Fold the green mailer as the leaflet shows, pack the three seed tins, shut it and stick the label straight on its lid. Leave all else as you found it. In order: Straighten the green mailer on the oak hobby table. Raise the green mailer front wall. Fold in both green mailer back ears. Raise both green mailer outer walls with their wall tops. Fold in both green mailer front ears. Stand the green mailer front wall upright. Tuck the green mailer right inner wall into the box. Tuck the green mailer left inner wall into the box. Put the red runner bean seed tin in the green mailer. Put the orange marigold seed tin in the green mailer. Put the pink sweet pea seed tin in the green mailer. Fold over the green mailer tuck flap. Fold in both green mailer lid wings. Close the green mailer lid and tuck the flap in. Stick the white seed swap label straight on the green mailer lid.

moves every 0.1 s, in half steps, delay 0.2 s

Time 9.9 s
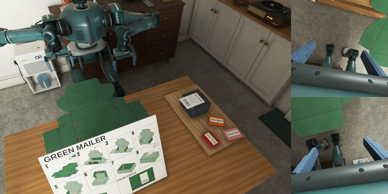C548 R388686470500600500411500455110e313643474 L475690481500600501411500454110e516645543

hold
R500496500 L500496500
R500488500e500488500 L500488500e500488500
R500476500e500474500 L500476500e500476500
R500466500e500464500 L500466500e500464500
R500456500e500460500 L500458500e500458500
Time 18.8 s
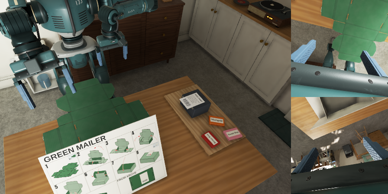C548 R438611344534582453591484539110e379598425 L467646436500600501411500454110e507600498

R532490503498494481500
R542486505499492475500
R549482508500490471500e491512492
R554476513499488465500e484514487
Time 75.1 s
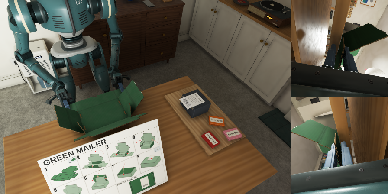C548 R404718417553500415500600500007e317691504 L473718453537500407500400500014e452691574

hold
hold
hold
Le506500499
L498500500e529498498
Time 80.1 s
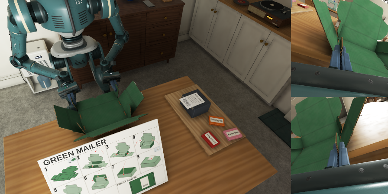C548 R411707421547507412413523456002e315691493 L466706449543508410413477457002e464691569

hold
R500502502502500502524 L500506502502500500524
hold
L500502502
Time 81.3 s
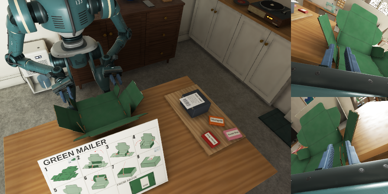C548 R405694419548505412417535457029e309688492 L467697454540503408410483460026e470688575

R471438416513490450500 L473510523498524430500
R482458408520478455500 L470514524500524431500
R498484414525466468500 L469518522500524431500
R515512428528454483500 L465524519500524431500
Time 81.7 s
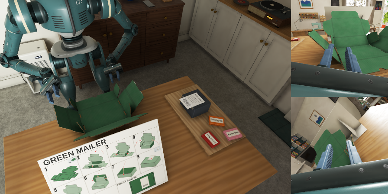C548 R398678403549493413437566459034e304685484 L462697459520487403408531477029e481681577

R522530441529450496500 L463530511500524431500e536482483
R522536454528448502503 L459536500500524431503
R518538463526448503500 L456542487500524431500
R515538466526448503500 L452548476500524433500
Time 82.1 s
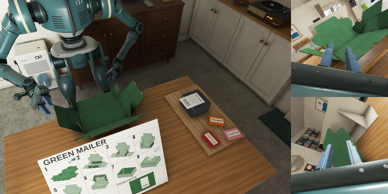C548 R400679386573500432461582459034e298676466 L455702463494483402433574491029e490677576

R510534469528448504500 L452552467500524433500
R503530474528446504500 L454556464502524433500
R497528477526448503500 L471540473502518451500
R492526478524448503504 L488516489500508480500
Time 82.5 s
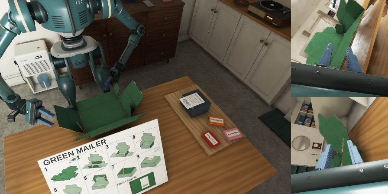C548 R403687378593512466475590464037e301669451 L444712459469492405478598499032e491679568

R490518481522454505500 L498504500
R488512487518464504500
R488512489516472503500
R488512487514474503500
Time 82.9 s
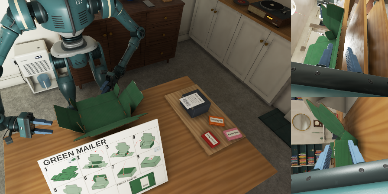C548 R402692373599517505485595473041e315665436 L440718456461500408500600500032e492680564

R491506492508482502500
R496502499504492501500
R498502502
hold
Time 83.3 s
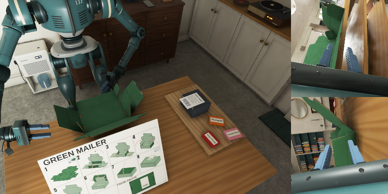C548 R400694371596516525488597480041e331660427 L441718456461500408500600500032e492680564

L500500498
L498500481500492500500
L493498458500486500500
L491498445500482500500
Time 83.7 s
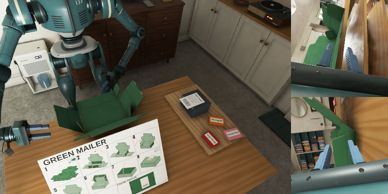C548 R400694371595517525488597481041e332660427 L441718456461500408500600500032e492680564

L493500443500480500492
L493500443502480500500
L493498445502480500500
L495498464500486500500
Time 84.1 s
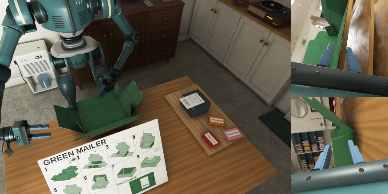C548 R400694371595517525488597481041e331660427 L439717445472499404500600499027e480688561

L499502487
hold
L500498500500500500476
Le504500499
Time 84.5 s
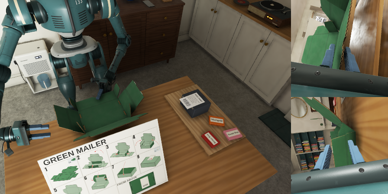C548 R399694371595517525488597481041e331660427 L438717437482500402500600500024e469693559

hold
hold
hold
hold
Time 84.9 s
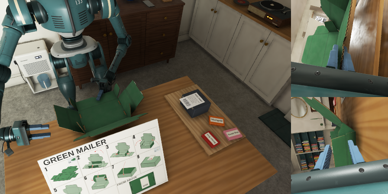C548 R400694371595517525488597481041e331660427 L438717437482500402500600500004e469693559

hold
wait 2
Le487502505
Le476504509
Le474506509
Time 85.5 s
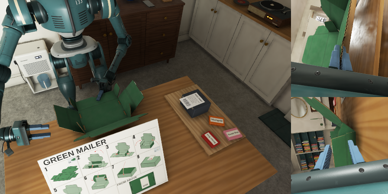C548 R400694371595517525488597481041e331660427 L438717437482500402500600500002e469693559

Le476506507
Le476504507
hold
L500500500509498504500e480502508
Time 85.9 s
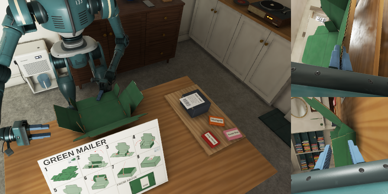C548 R400694371595517525488597481041e331660427 L438717437482500402500600500002e464694560

L503496496526498512500
L503492496537498518500
L503492496543500521500
L503494496543500521500e513500488
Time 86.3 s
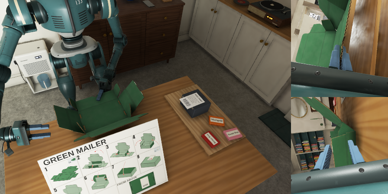C548 R400694371595517525488597481041e331660427 L438716436482510402494599512002e461694562

L503494495543500521500
L503498495545500522500
L504496493545500522500
L504496493545500522500e509506449
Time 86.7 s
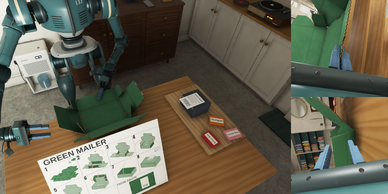C548 R400694371595517525488597481041e331660427 L439714435478536409479589540002e463694560

L504496493543500521500
L504498493543500521500
L504498491545500522500
L504500491545500522500
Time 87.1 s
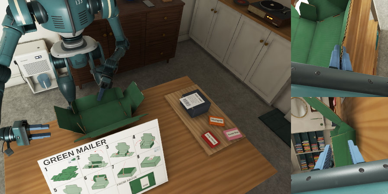C548 R400694371595517525488597481041e331660427 L439713434471558424467569565002e466695550

L504500491543500521500
L504502491543500521500e505490429
L504504491543500521500
L504506491545500522500
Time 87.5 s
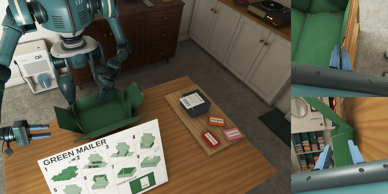C548 R400694371595517525488597481041e331660427 L441711432460573444459540582002e470694535

L504506491545500522500
L504508493533500517500
L501508496517500508500
hold
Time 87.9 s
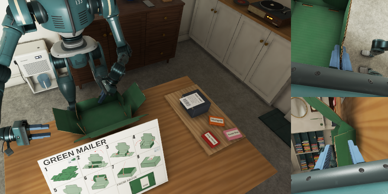C548 R400694371595517525488597481041e331660427 L442711430449580468455507589002e471690520

hold
R505518505496500499492
R514536513495500497500
R530532514
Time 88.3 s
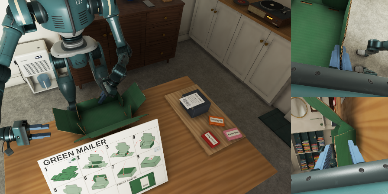C548 R400694372595517525488597480041e331660427 L442711429447580471455503589002e471689517

R546516514498500500507
R551508511495500497500e514504503 L500508500502500500500
R547504508491502494516e512506502
R536498503485502493500
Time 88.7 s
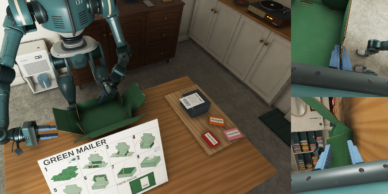C548 R407700375596516525490597477040e335664428 L442711429447580471455503589002e471689517

R528496502482502490519
R525494499480502488500
R525494497480502488518
R527496497482502488500
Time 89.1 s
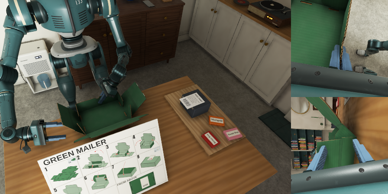C548 R415699376597512522496594466067e337665429 L442711429447580471455502589002e471689516

R531498498484502488518
R533498497484504488500
R535498497486504491515
R539500500482502496500
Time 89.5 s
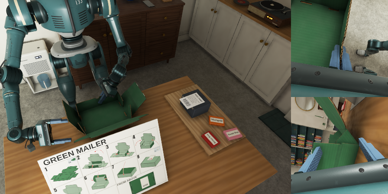C548 R421699375598506519504589454094e342666430 L442711429447580471455502589002e471689516

R546502506479500504503
R551506511477498514500
R552508515478498518493
R547508518485498503500
